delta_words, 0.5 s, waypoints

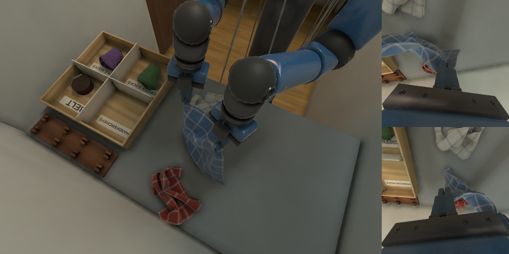R -34 485 292, -12 98 -13, 96 8 -26, 2. L 66 485 155, -10 98 -15, 63 -5 -77, 2. Base. Camera 731, -4 93 37, 100 4 0

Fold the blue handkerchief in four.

R right 17 up 23 near 13 tipnear 2 ccw 17 tipleft 4 close 2 L right 36 up 22 near 2 tipnear 3 ccw 7 tipleft 3 close 2 B500500500
